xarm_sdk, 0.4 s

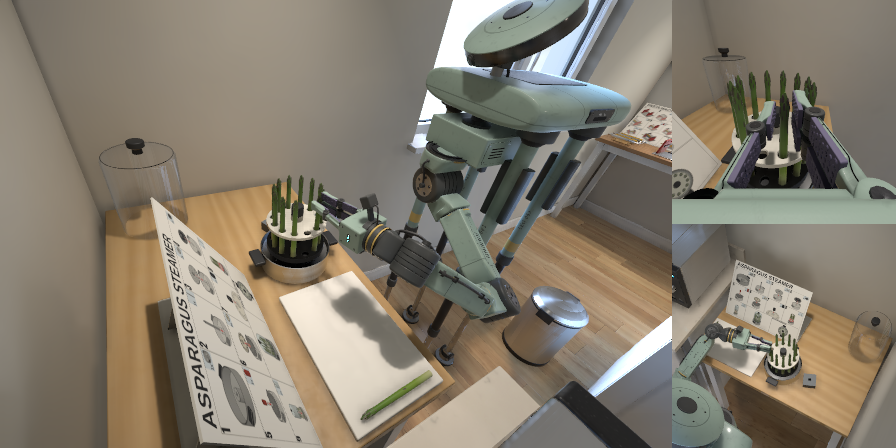R 638 45 1052, 27 -96 -5, -96 -27 2, 18. Base. Camera 925 543 1423, -45 -67 -59, -87 47 12
arm.set_servo_cartesian([637.9, 45.4, 1051.6, 162.4, -86.7, -56.8])
arm.set_gripper_position(130)
base.move(0.0, 0.0, 0.0)

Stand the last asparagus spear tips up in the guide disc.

arm.set_servo_cartesian([632.3, 71.7, 1052.3, 160.3, -85.6, -54.7])
arm.set_gripper_position(129)
base.move(0.1, 0.0, 0.0)
